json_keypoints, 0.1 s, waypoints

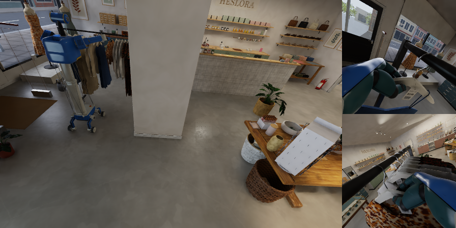R 774 -385 1461, 91 2 -42, 2 -100 0, 8, tips 18 43 121, 21 65 125, 4 66 124. L 759 403 1456, 91 2 -42, 2 -100 0, 0, tips 16 -37 123, 21 -54 125, 4 -49 123. Base. Camera -2218 -1488 2126, 79 -6 -61, 0 -99 11
{"right": {"points": [664.9, -387.4, 1510.8, 773.6, -371.4, 1460.6, 774.1, -399.0, 1460.5], "thumb": [18.0, 43.1, 121.3], "index": [20.9, 65.3, 125.1], "middle": [3.9, 65.9, 124.0]}, "left": {"points": [650.0, 400.4, 1506.0, 759.3, 392.7, 1456.1, 758.9, 412.7, 1456.1], "thumb": [15.6, -37.1, 123.0], "index": [21.4, -54.3, 124.8], "middle": [4.4, -49.2, 123.4]}, "base": [0.0, 0.0, 0.000]}

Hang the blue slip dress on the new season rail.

{"right": {"points": [665.4, -385.5, 1509.7, 774.1, -370.2, 1458.9, 774.3, -399.5, 1459.0], "thumb": [18.0, 41.1, 121.3], "index": [20.9, 67.3, 125.1], "middle": [3.9, 67.9, 123.9]}, "left": {"points": [650.1, 401.0, 1505.3, 759.3, 393.1, 1455.0, 758.8, 414.6, 1455.1], "thumb": [15.6, -35.1, 123.0], "index": [21.4, -56.3, 124.8], "middle": [4.4, -51.2, 123.4]}, "base": [0.0, -0.4, 0.000]}
